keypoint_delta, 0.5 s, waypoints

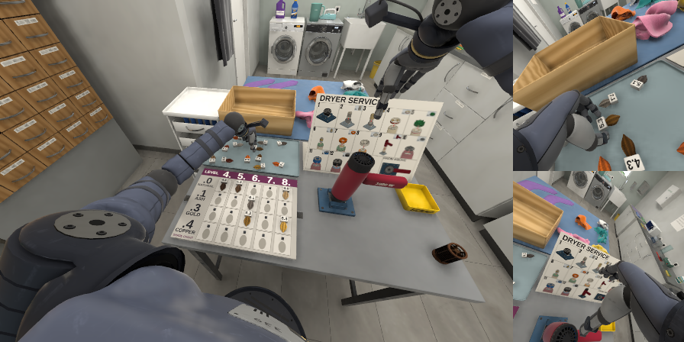R 306 208 407, 0 100 0, 46 0 89, 96, tips 15 -12 123, 21 106 124, 4 106 125, -13 107 122, -28 104 102. L -10 528 617, 20 98 -3, -13 -1 -99, 19, tips 15 -23 125, 15 -71 125, 6 -43 74, -10 -40 66, -21 -40 59. Base. Head 27 49. Camera 549, 0 75 66, 100 0 0

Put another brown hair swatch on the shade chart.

R500500500 L500502500502499512499499490t500491500i500508500m500500499r500500499l500500500 B500500500 E500500
